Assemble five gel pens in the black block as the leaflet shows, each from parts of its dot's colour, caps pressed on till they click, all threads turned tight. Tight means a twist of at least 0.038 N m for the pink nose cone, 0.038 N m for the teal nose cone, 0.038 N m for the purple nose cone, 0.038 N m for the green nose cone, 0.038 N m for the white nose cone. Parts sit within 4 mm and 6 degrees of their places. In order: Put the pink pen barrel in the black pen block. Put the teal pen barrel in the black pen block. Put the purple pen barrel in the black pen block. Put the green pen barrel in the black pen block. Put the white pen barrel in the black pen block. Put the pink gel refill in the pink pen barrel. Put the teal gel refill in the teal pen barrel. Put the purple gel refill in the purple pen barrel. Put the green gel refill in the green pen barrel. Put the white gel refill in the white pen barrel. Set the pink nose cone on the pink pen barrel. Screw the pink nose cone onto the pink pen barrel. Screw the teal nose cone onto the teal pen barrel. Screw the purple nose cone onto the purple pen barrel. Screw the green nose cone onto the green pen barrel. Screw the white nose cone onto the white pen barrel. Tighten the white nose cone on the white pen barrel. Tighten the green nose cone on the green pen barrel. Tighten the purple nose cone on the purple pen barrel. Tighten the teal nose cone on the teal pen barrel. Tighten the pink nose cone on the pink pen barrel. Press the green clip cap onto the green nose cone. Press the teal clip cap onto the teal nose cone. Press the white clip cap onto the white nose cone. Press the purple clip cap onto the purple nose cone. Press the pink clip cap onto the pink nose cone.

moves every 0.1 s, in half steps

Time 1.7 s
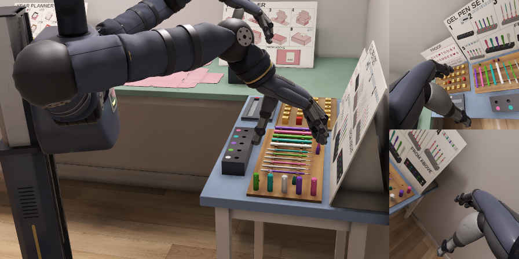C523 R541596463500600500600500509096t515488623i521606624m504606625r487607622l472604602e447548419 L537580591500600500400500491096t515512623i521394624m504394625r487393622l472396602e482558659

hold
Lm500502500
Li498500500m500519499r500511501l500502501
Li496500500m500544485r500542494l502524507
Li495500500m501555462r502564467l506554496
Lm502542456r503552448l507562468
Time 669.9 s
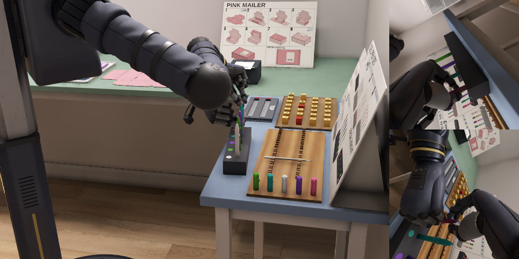C523 R530623583548587487528499596011t511533624i524557625m506562625r490542557l478542552e505578486 L530638583593526475526500597000t516463624i517445625m507455562r490457556l478458551e437598670

Rt504495501i500513500m500503500r501497505l500499503
Ri500506500m500501500r500499506l501498505
Ri499500500
Rt501500500i500498500r500500504l500500503
Rl500500502
Rr500500502l500500502
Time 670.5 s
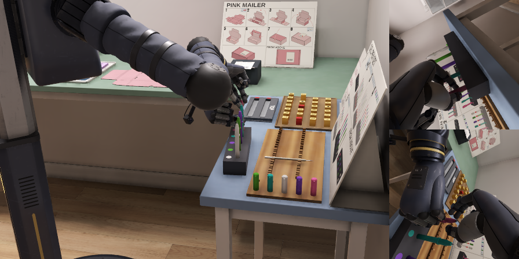C523 R530623583548587487528499596020t515529624i524564625m506564625r490540565l478539558e505578486 L530638583593526475526500597000t516463624i517445625m507455562r490457556l478458551e437598670

hold
Rr500500501
R500494500499494503500 Lt502480492i503518492
R499480498501480508500 Lt500498499i500502499
R501460491502472512500 L496498501497496503500t500501500i500499500
R502438476500470513500 L488494502489486512500t500503500i499498500
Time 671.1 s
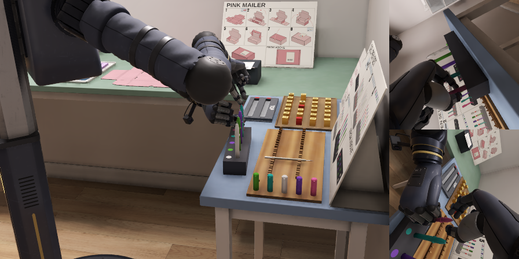C523 R530618583544589493516500599020t515529624i524564625m506564625r490540566l478539559e505572483 L530638584593527476525501597001t516465624i516443625m507455562r490457556l478458551e437598671

R503434453501468515500 L477486508483478519500t500503500i500497500
R503450423501468515500 L468476517482478521500t500505500i499495500m500500502r500501502l500501501
R504472401501470515500 L466468529484478520500m500500504r500502503l500502504
R506494394499470515500 L468462535484476520500m500502508r500503504l501503504
R508510394499470515500 L469460538482476521500m500501504r500501506l501501505
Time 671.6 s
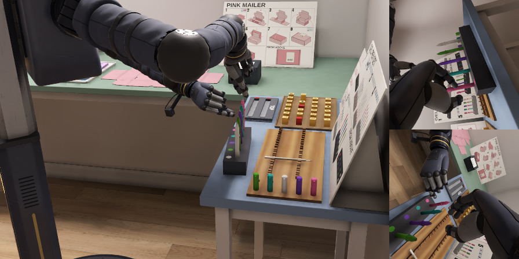C523 R530608562533594504486501599020t515529624i524564625m506564625r490540566l478539559e492555463 L522632590590542490502519598009t515470624i516437625m507455566r490459559l478460554e429599678

R508520394497470516500 L470458542481476519500i500499500m500502505r500500504
R506528396496468514500 L474462541483476519500m499501504r500500502l500500502
R504534397496468514500 L480466534484476520500r500500502l500500502
R505540399494468513500 L488476525482476521500
R506544401492468513500 L497488516482478521500m500499502r500500502l500500502
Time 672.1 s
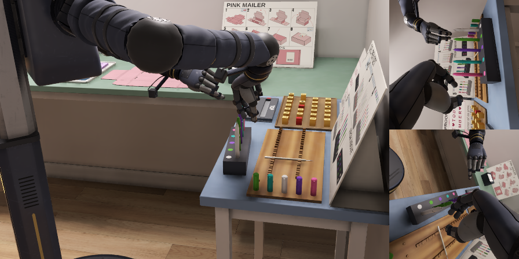C523 R532615534519598509458500591020t515529624i524564625m506564625r490540566l478539559e482548456 L515623600581558501474533591009t515470624i516436625m506457572r490459564l478461558e420598684

R505550405492470513500 L503496509486482515500r500500502
R505556411491470511500 L503498503494490506500
R504560425489468512500
R502558444489468512500 L500500500500500500500
R502550463489468510500
